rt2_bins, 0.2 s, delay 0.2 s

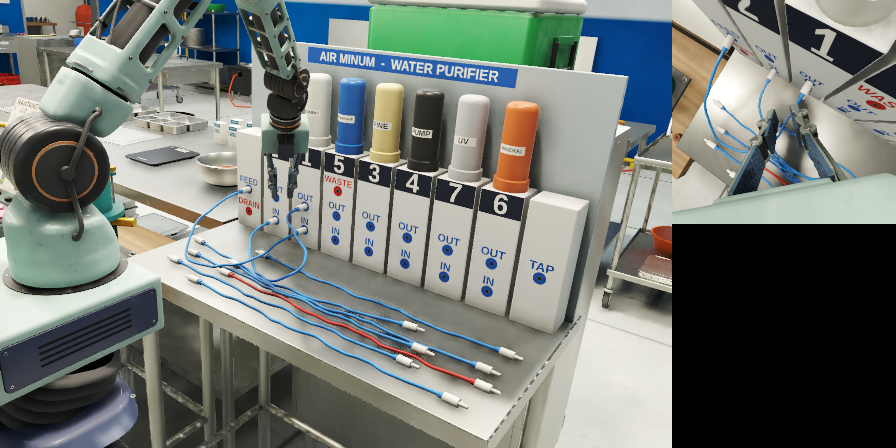R 607 140 168, 30 29 -91, 72 -70 1, 23. Base. Camera -316 -682 563, 76 55 -36, 60 -80 5

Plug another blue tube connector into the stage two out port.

0 123 129 127 127 127 159 213 128 128 128
